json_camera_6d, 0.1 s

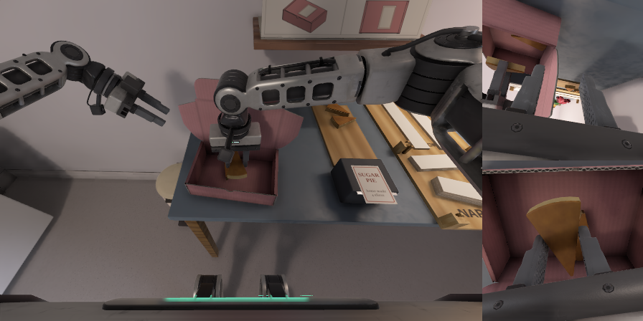R -13 5 486, 1 60 80, -100 5 -3, 36. L -225 -128 510, 70 42 58, -2 -80 60, 42. Base. Head 0 53. Camera 490, 0 -60 -80
{"right": {"position": [-0.013, 0.005, 0.486], "rotation": [0.055, 0.797, -0.602, -0.998, 0.047, -0.028], "gripper": 0.036}, "left": {"position": [-0.225, -0.128, 0.510], "rotation": [-0.712, 0.434, 0.552, -0.020, -0.798, 0.602], "gripper": 0.042}, "base": [0.000, 0.000, 0.000], "head": [-0.002, 0.926]}

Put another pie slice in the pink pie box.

{"right": {"position": [-0.065, -0.001, 0.493], "rotation": [-0.085, 0.795, -0.601, -0.996, -0.070, 0.048], "gripper": 0.034}, "left": {"position": [-0.225, -0.128, 0.510], "rotation": [-0.711, 0.435, 0.552, -0.020, -0.798, 0.602], "gripper": 0.042}, "base": [0.000, 0.000, 0.000], "head": [-0.001, 0.926]}
